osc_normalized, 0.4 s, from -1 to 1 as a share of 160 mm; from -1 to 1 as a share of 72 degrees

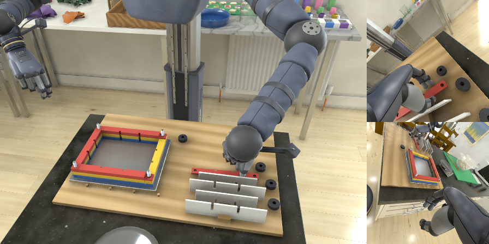R 441 -247 145, 0 1 -100, 42 91 1, 28, tips 14 25 124, 24 68 126, 7 68 125, -10 40 66, -22 39 59. L 439 387 31, 1 0 -100, 97 22 1, 26, tips 15 -27 124, 24 -68 125, 6 -68 125, -10 -40 66, -22 -39 60. Base. Camera 994 454 635, -72 -30 -62, -37 93 -2

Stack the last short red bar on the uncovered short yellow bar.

[0.000, 0.000, 0.000, 0.000, 0.000, 0.000, 0.42, 0.000, 0.000, 0.000, 0.000, 0.000, 0.000, 0.000, 0.000, 0.000, 0.000, 0.000, 0.000, 0.000, 0.000, 0.000, -0.027, -0.006, -0.007, 0.000, 0.000, 0.000, 0.40, 0.001, 0.007, 0.003, 0.000, 0.000, 0.000, 0.000, 0.000, 0.000, 0.000, 0.000, 0.000, 0.000, 0.000, 0.000, 0.000, 0.000, 0.000]
